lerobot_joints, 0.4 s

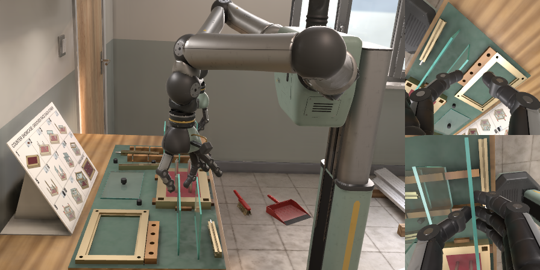R joints 123 50 -134 133 -71 2 -13, 386 -295 148, -1 -13 -99, -100 2 1, 0, tips 0 -8 144, 23 8 146, 0 8 146, -23 8 146. L joints 128 65 -127 114 -82 13 -11, 457 385 218, 0 -1 -100, 82 57 0, 26, tips 0 23 145, 23 -102 129, 0 -21 146, -23 -99 132. Torso joints 792. Base. Camera 479 1323 656, -7 -95 -32, -100 6 5
{"right_j1.pos": 123.2, "right_j2.pos": 50.1, "right_j3.pos": -134.3, "right_j4.pos": 133.0, "right_j5.pos": -70.6, "right_j6.pos": 2.3, "right_j7.pos": -13.4, "right_grip.pos": 0, "right_thumb_x.pos": 0.0, "right_thumb_y.pos": -7.9, "right_thumb_z.pos": 144.0, "right_index_x.pos": 23.0, "right_index_y.pos": 8.1, "right_index_z.pos": 146.1, "right_middle_x.pos": 0.0, "right_middle_y.pos": 8.0, "right_middle_z.pos": 146.1, "right_ring_x.pos": -23.0, "right_ring_y.pos": 7.9, "right_ring_z.pos": 146.0, "left_j1.pos": 128.3, "left_j2.pos": 65.2, "left_j3.pos": -126.9, "left_j4.pos": 113.7, "left_j5.pos": -82.1, "left_j6.pos": 13.3, "left_j7.pos": -10.9, "left_grip.pos": 20, "left_thumb_x.pos": 0.0, "left_thumb_y.pos": 22.8, "left_thumb_z.pos": 144.7, "left_index_x.pos": 23.0, "left_index_y.pos": -102.3, "left_index_z.pos": 129.1, "left_middle_x.pos": 0.0, "left_middle_y.pos": -20.6, "left_middle_z.pos": 146.3, "left_ring_x.pos": -23.0, "left_ring_y.pos": -99.3, "left_ring_z.pos": 132.1, "t1.pos": 792.2, "forward.pos": 0.0, "left.pos": 0.0, "turn_left.pos": 0.0}

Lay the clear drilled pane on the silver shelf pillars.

{"right_j1.pos": 126.5, "right_j2.pos": 61.6, "right_j3.pos": -131.8, "right_j4.pos": 128.5, "right_j5.pos": -70.4, "right_j6.pos": 15.1, "right_j7.pos": -23.9, "right_grip.pos": 0, "right_thumb_x.pos": 0.0, "right_thumb_y.pos": 13.0, "right_thumb_z.pos": 132.0, "right_index_x.pos": 23.0, "right_index_y.pos": -3.1, "right_index_z.pos": 141.2, "right_middle_x.pos": 0.0, "right_middle_y.pos": -3.1, "right_middle_z.pos": 141.2, "right_ring_x.pos": -23.0, "right_ring_y.pos": -3.2, "right_ring_z.pos": 141.1, "left_j1.pos": 128.3, "left_j2.pos": 65.2, "left_j3.pos": -126.9, "left_j4.pos": 113.7, "left_j5.pos": -82.2, "left_j6.pos": 13.3, "left_j7.pos": -10.9, "left_grip.pos": 20, "left_thumb_x.pos": 0.0, "left_thumb_y.pos": 22.4, "left_thumb_z.pos": 144.6, "left_index_x.pos": 23.0, "left_index_y.pos": -102.0, "left_index_z.pos": 129.3, "left_middle_x.pos": 0.0, "left_middle_y.pos": -21.6, "left_middle_z.pos": 146.3, "left_ring_x.pos": -23.0, "left_ring_y.pos": -103.2, "left_ring_z.pos": 128.4, "t1.pos": 791.6, "forward.pos": 0.1, "left.pos": 0.1, "turn_left.pos": 0.0}
